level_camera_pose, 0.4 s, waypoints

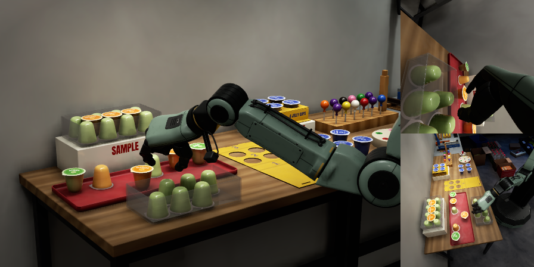R -84 497 1462, -6 79 61, -98 -17 13, 26, tips 19 24 148, 20 89 150, 8 52 86, -13 48 77. Camera 588, 0 28 96, 100 1 0
R479624616494579561402483513026t500500500i500500500m500500500r500500500

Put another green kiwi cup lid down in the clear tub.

R477624628495592538415476547027t500499500m500501503r500500502
